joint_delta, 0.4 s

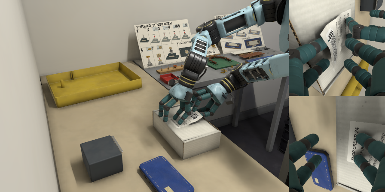R joints 63 31 -78 85 -133 70 55, 599 -128 105, 43 2 -90, -90 -3 -43, 51, tips 18 -33 131, 19 34 131, -19 35 131, -19 -32 131. L joints 80 -10 -119 86 -157 75 114, 488 -132 108, 80 -14 -58, 57 -10 81, 21, tips 18 19 131, 19 -19 132, -19 -19 131, -19 19 131. Torso joints 806. Base. Camera 982 589 607, -32 -83 -45, -93 38 -3

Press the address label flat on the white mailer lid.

R494500496497491491504506t500501500i500506500m500508500r500500500 L499497503535501536512499i500501499m500500500r500501500 B500500500
